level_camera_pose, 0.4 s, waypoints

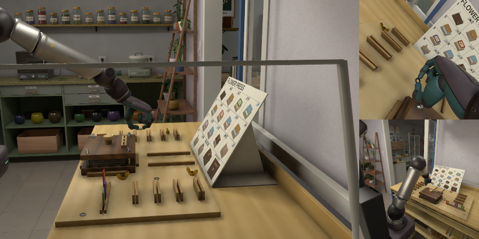R -139 339 1285, 3 100 1, 95 -3 32, 3, tips 18 33 106, 19 59 109, 7 44 64, -10 42 58, -22 42 52. Base. Camera 427, 0 23 97, 100 1 0
R465585571503600501595497532003t500500500i500500500m500500500r500500500l500500500 B500500500

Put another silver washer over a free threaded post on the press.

R456584561503600501595497532000t501503499i501496498 B501501500
